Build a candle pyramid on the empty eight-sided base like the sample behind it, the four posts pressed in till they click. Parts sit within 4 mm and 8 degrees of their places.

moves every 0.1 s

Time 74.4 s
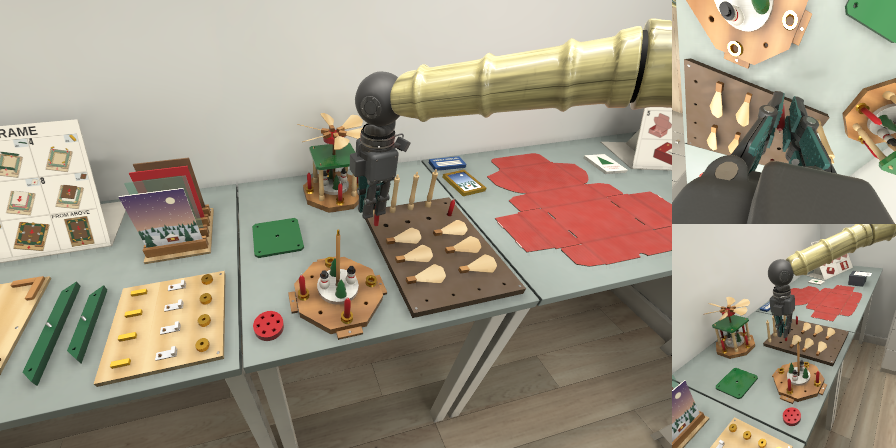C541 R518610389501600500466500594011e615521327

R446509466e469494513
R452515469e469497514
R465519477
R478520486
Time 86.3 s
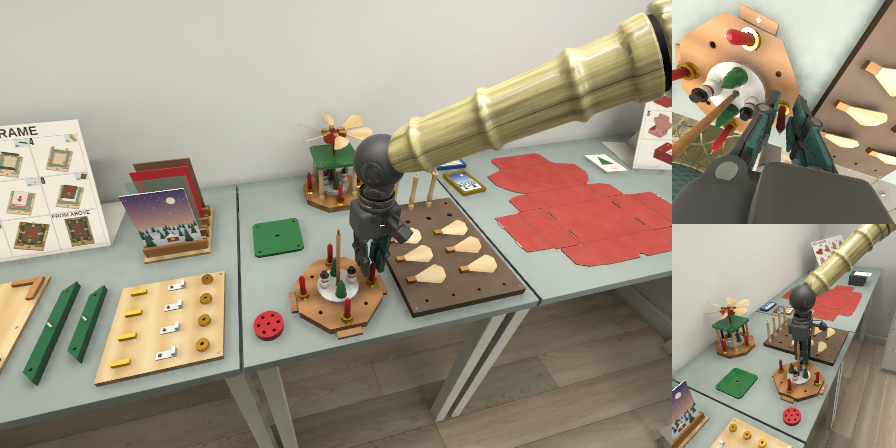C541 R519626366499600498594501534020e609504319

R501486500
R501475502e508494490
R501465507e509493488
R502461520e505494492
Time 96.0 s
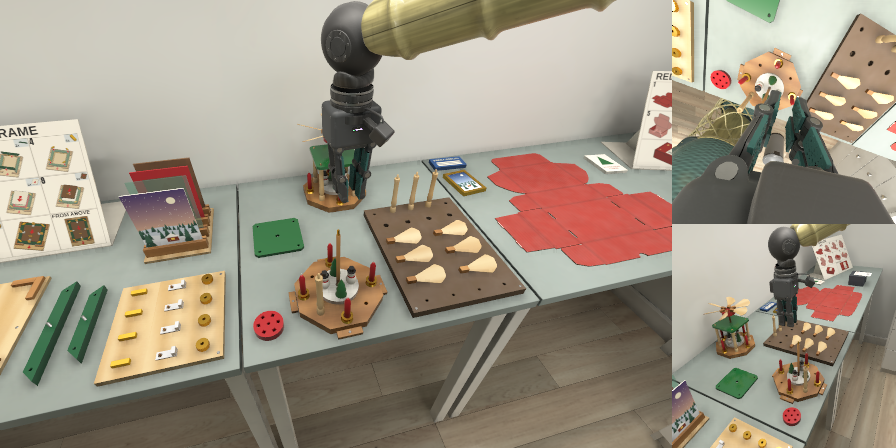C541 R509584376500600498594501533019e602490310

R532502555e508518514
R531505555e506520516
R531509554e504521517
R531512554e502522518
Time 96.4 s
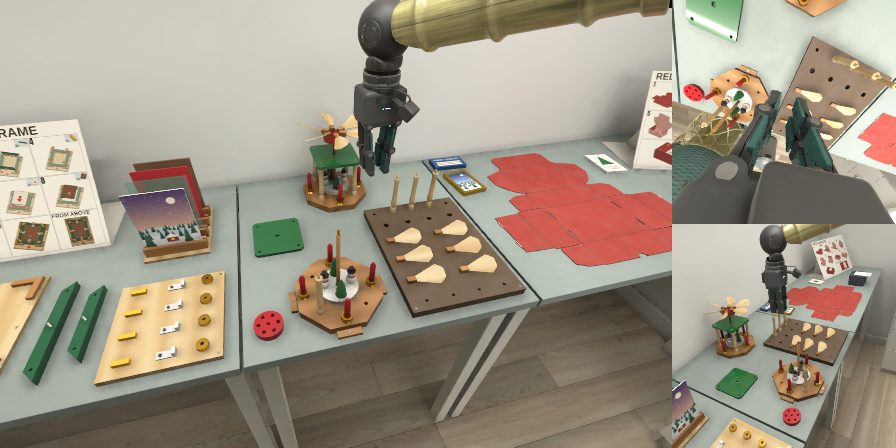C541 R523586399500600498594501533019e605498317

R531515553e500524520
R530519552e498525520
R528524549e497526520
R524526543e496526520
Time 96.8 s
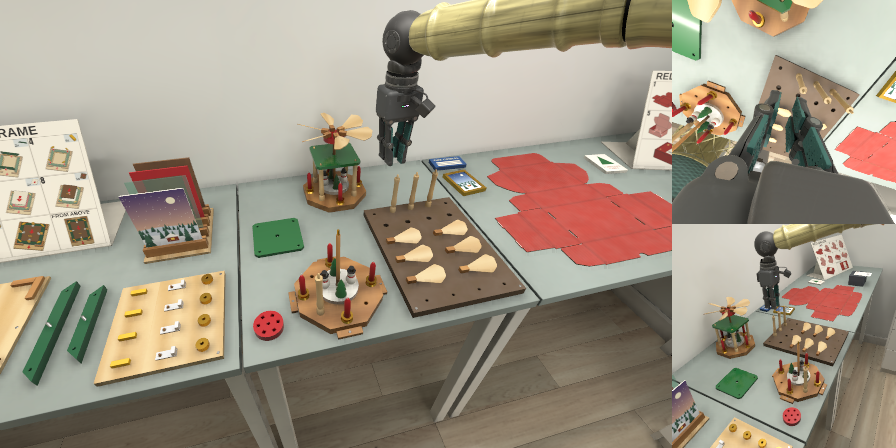C541 R535595420500600498594501533019e605509325

R517525530
R509522517
R503515507
R501509502
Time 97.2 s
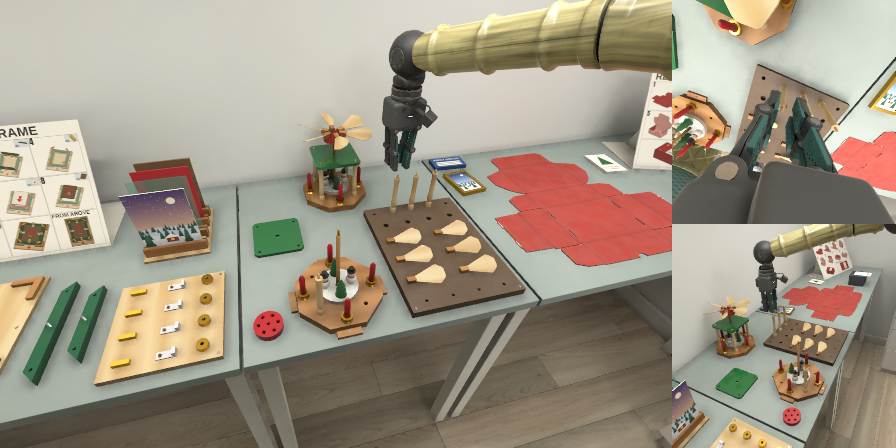C541 R539603427500600499594500533019e603516330

R500505500
hold
R499501500
hold
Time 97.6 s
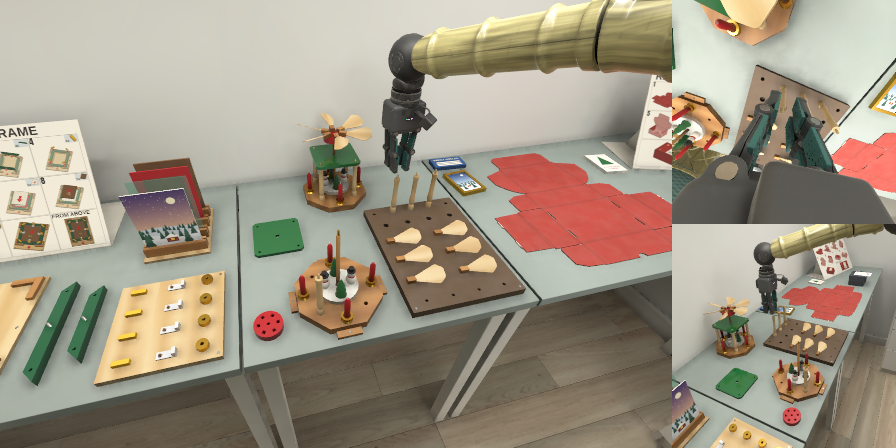C541 R539604427500600499594500533019e603516331

hold
hold
R499508500501499500500
R499515501
R499514501
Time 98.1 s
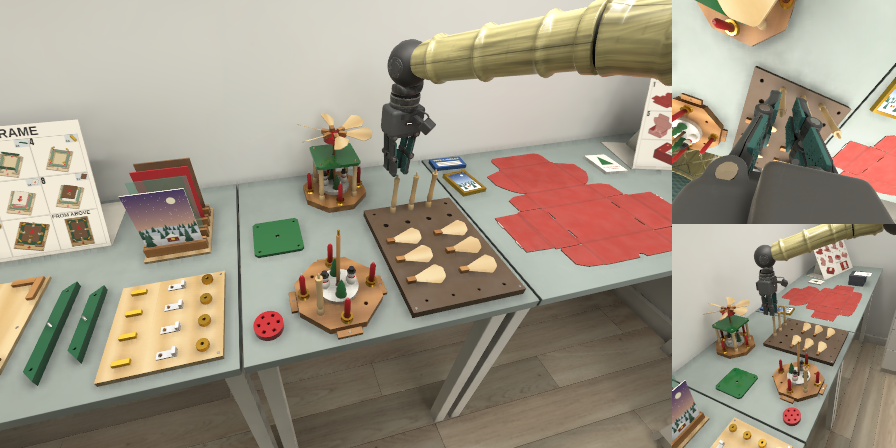C541 R539607427500600500594500534019e603517331

R499509501e503507502
R499505499e503506502
R500503499e502503501
R500501500
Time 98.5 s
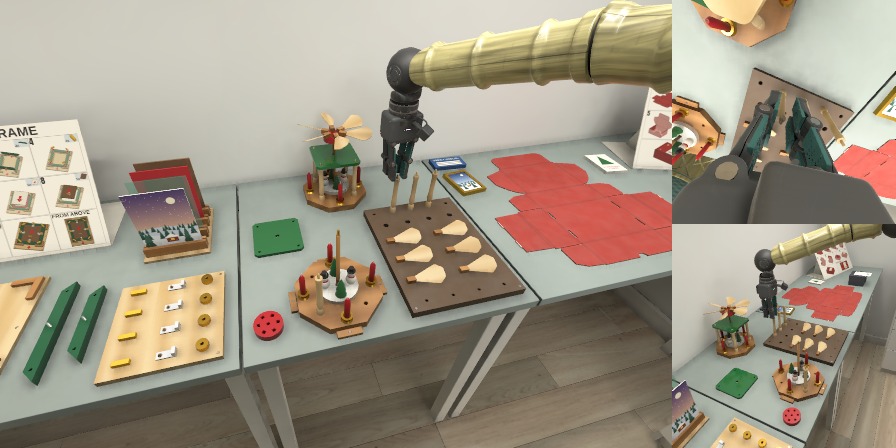C541 R539610427500600500594500534019e604520332

hold
R500500500500500501481
hold
hold
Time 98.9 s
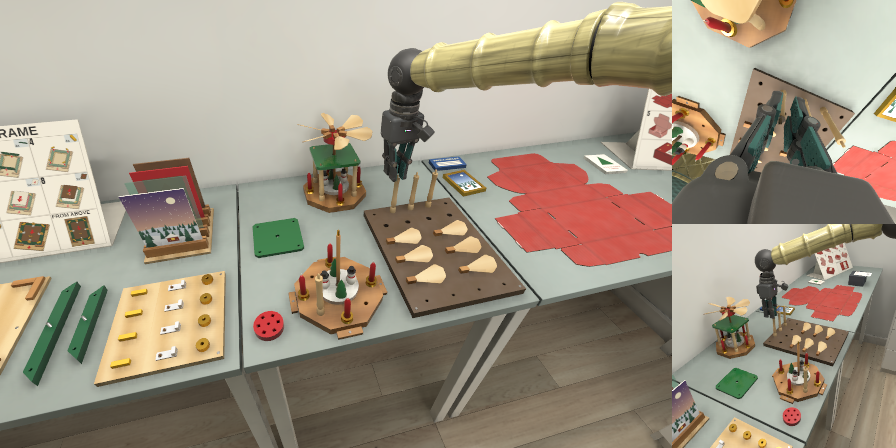C541 R539610427499600500594501534005e605520332

hold
hold
hold
R500492500
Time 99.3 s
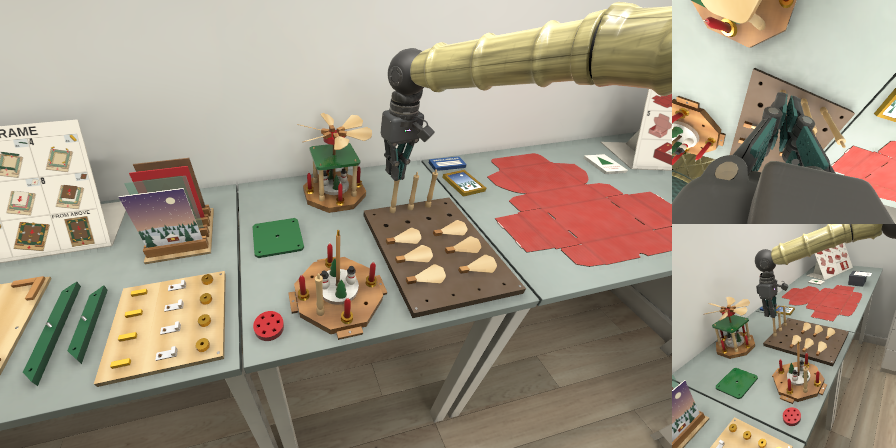C541 R539610427499600500594501534004e605520332

R499482499
R495471494
R489465488
R478463477e495477487
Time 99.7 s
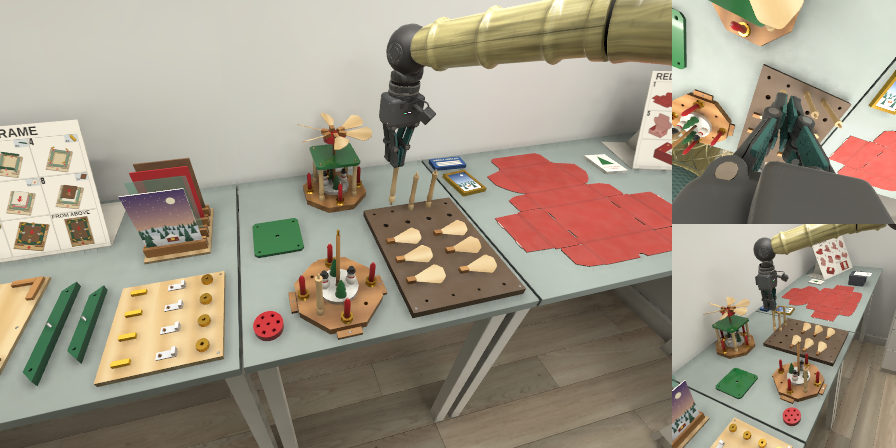C541 R536597424499600500594500534004e604514329

R468465466499500499500e494475485
R463471459e493474485
R460477455e492474485
R459484454e490477486
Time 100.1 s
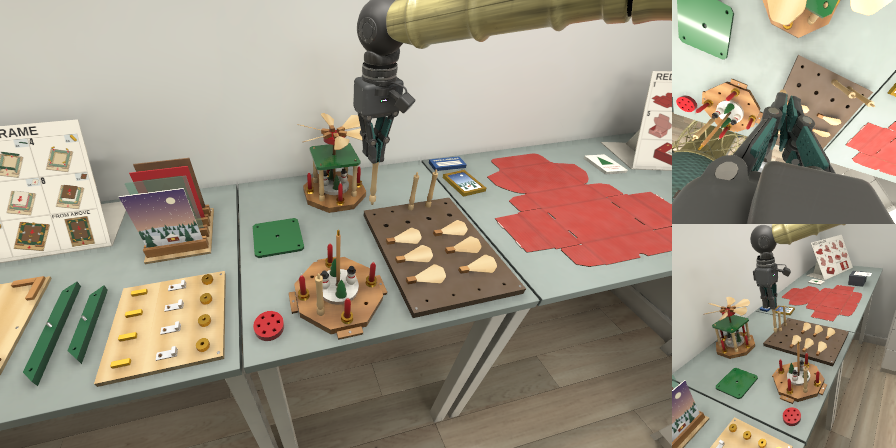C541 R519585406501600500594499534004e601502322

R458490453e488480488
R457496452e486482490
R457501452e484483492
R458509453e482487496
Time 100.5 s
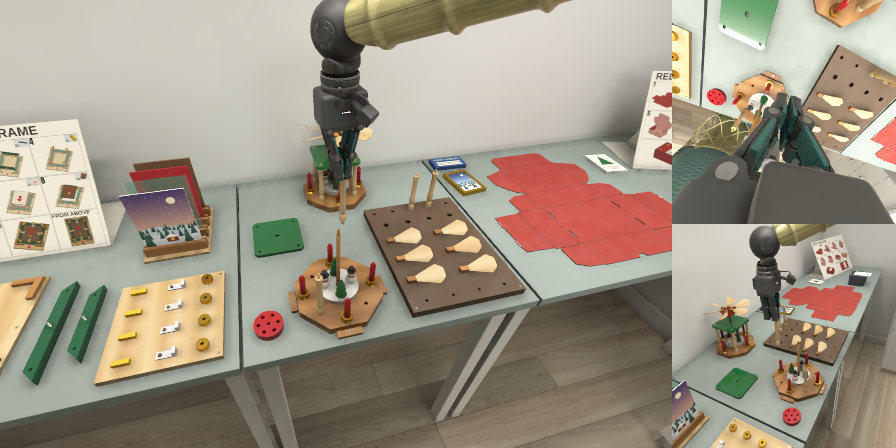C541 R501584386501600500594499534004e594493317

R460517456e480491499
R466530462e479497504
R473538470e481503509
R484537483
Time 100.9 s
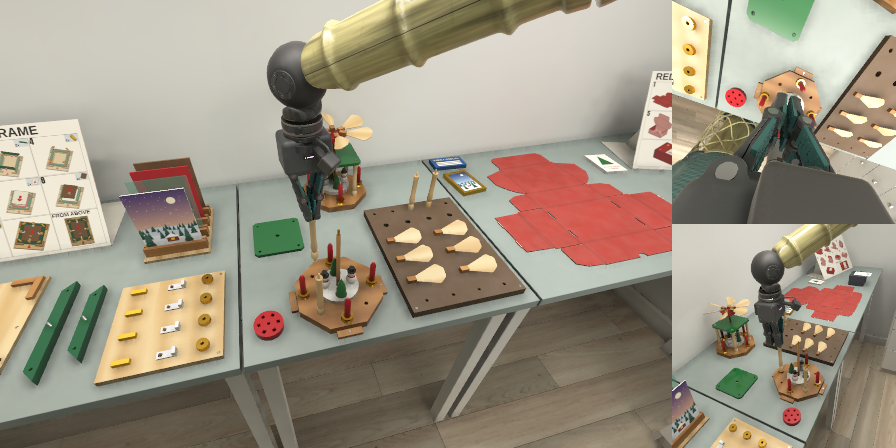C541 R488597371501600500594499534004e585491318

R494529494
R499519499
R501511499
R500505500
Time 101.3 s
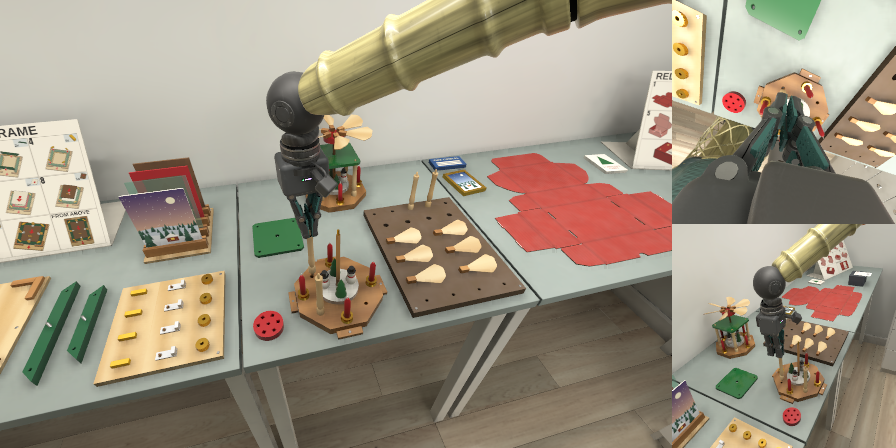C541 R487604370500600499594500534004e583493321

R500502500
hold
R500500500
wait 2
R499503501
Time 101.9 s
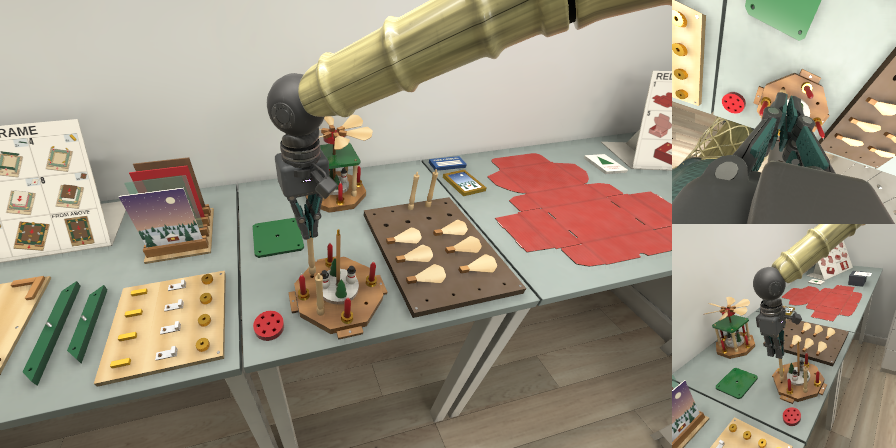C541 R487605370500600499594500534004e583493321

R499506501
R499507501e500504504
R500507500e501504504
R500507500e500503502
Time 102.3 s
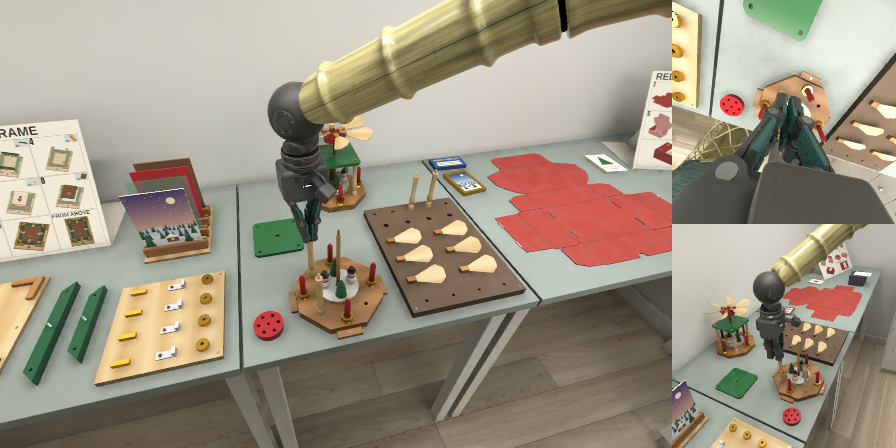C541 R487608371500600499594500534004e582495323

R500507499e499502502
R500508499e499503503
R500510500
R500513500
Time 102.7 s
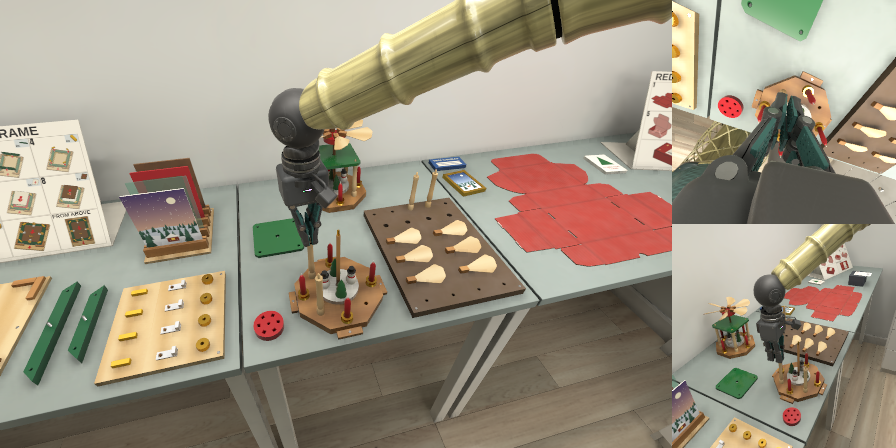C541 R487610371500600499594500534004e582496324

R500514500
R500515500501500500500
hold
hold
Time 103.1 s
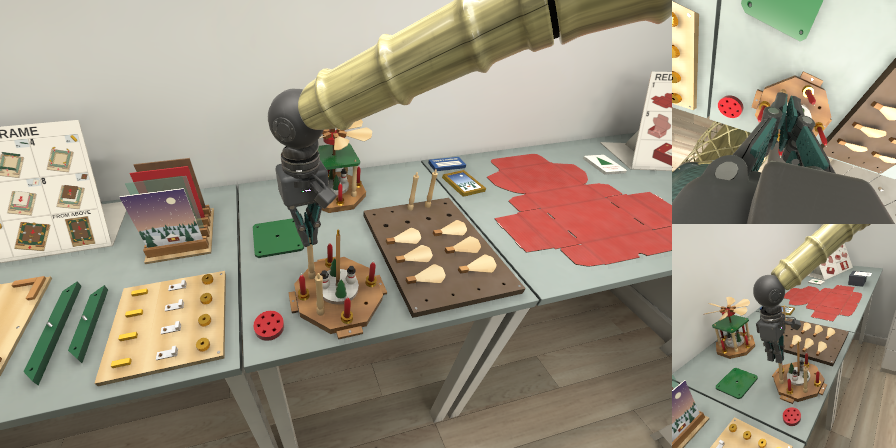C541 R487610371501600499594500534004e581496324

R500508500
R500502500501500500510
R500501500501500500508
hold
